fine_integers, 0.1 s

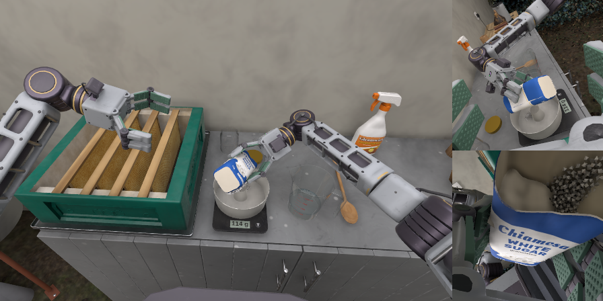R 566 -13 975, -55 79 -27, -51 -57 -64, 72. L 515 174 1160, -6 -96 -28, -99 10 -11, 112. Camera 110 6 1465, 73 4 -68, 6 -100 0
56623,-1278,97464,-19542,2372,9903,7189,51513,17355,115966,12908,-15473,10921,11200

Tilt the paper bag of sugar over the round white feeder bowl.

56630,-1286,97488,-19524,2377,9916,6286,51502,17365,115971,12911,-15486,10925,11200
